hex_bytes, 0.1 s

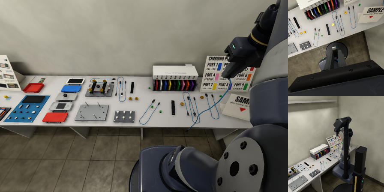R 294 256 297, 2 99 16, 100 -1 -7, 15. Base. Head 0 52. Camera 1541, 0 79 61, 100 0 0

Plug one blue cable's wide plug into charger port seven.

802802805800800800FFF800800800800800
